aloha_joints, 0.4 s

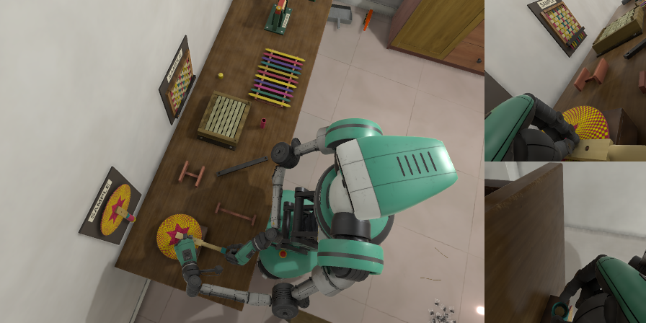R joints 49 -1 -93 90 -15 -63 12, 407 219 54, 80 -13 -59, 18 98 4, 8, tips 15 31 123, 16 64 125, 7 43 73, -10 40 65, -21 39 58. L joints 33 31 -16 70 92 -67 -73, 574 200 68, 19 -38 -90, -40 81 -43, 0, tips 17 -51 122, 25 -54 126, 6 -48 123, -10 -43 56, -22 -42 51. Torso joints 291. Base. Camera 406 316 1413, 0 -35 -94, -99 -15 5
[0.581, 0.539, -0.277, 1.222, 1.606, -1.165, -1.265, 0.00, 0.017, -0.051, 0.122, 0.025, -0.054, 0.126, 0.006, -0.048, 0.123, -0.010, -0.043, 0.056, -0.022, -0.042, 0.051, 0.859, -0.012, -1.620, 1.579, -0.270, -1.093, 0.204, 0.08, 0.015, 0.031, 0.123, 0.016, 0.064, 0.125, 0.007, 0.043, 0.073, -0.010, 0.040, 0.065, -0.021, 0.039, 0.058, 0.291, 0.000, 0.000, 0.000]

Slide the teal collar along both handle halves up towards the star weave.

[0.583, 0.534, -0.281, 1.205, 1.603, -1.165, -1.274, 0.00, 0.016, -0.061, 0.117, 0.022, -0.045, 0.122, 0.006, -0.043, 0.121, -0.011, -0.043, 0.057, -0.021, -0.042, 0.051, 0.863, -0.015, -1.615, 1.568, -0.265, -1.085, 0.202, 0.07, 0.015, 0.034, 0.124, 0.015, 0.060, 0.124, 0.007, 0.043, 0.073, -0.010, 0.040, 0.066, -0.022, 0.039, 0.059, 0.291, 0.000, 0.000, 0.000]
